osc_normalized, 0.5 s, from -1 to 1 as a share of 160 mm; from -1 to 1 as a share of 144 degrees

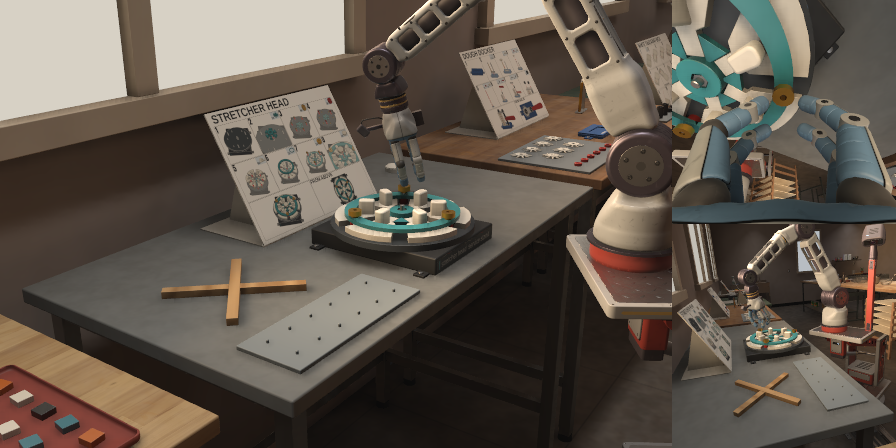R 725 -191 115, -24 -1 -97, 9 -100 -1, 32, tips 19 -24 147, 18 24 146, -18 24 146, -18 -24 146. Base. Camera 770 1427 584, 7 -94 -34, -100 -7 -2

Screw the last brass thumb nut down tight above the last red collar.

[0.057, -0.069, 0.000, 0.000, -0.004, 0.395, 0.50, 0.000, 0.000, 0.000, 0.000, 0.000, 0.000, 0.000, 0.000, 0.000, 0.000, 0.000, 0.000, 0.000, 0.000, 0.000]
